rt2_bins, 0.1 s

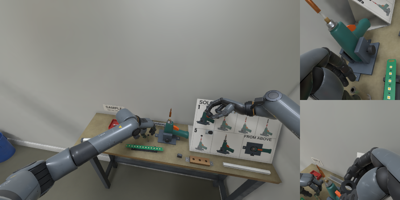R 623 -185 264, -30 76 -58, 93 36 0, 23, tips 16 28 124, 25 67 124, 6 66 124, -14 43 56. L 594 110 73, 4 -2 -100, -70 71 -5, 26, tips 17 -25 123, 25 -67 124, 6 -68 124, -13 -40 67. Base. Camera 134 15 708, 76 14 -63, 18 -98 0

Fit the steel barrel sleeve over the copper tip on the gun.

0 128 128 128 128 128 128 235 128 128 128 128 128 128 128 128 128 128 128 128 128 128 125 128 128 129 199 128 128 128 128 128 128 128 128 128 128 128 128 128 128 128
